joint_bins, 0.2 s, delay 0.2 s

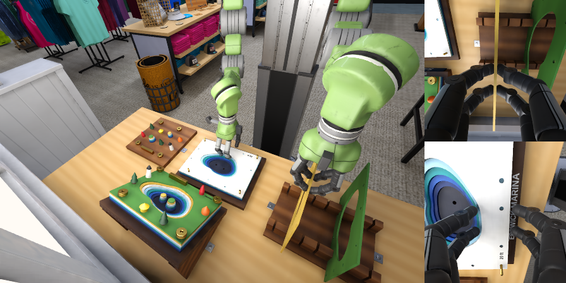R joints -25 2 15 90 129 136 -30, 439 -33 55, 1 0 -100, -100 -6 -1, 50, tips 18 -33 146, 18 33 146, -18 33 146, -18 -33 146. L joints 8 10 70 32 122 146 25, 577 263 236, 0 0 -100, -1 100 0, 0, tips 18 7 146, 18 -7 146, -18 -7 146, -18 7 146. Torso joints 824. Base. Camera 873 235 622, -55 -44 -71, -54 83 -10

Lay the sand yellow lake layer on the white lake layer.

122 115 129 152 130 112 143 101 128 128 128 128 128 128 128 128 128 128 128 128 128 177 117 95 116 141 117 0 128 128 128 128 128 128 128 128 128 128 128 128 128 128 128 128
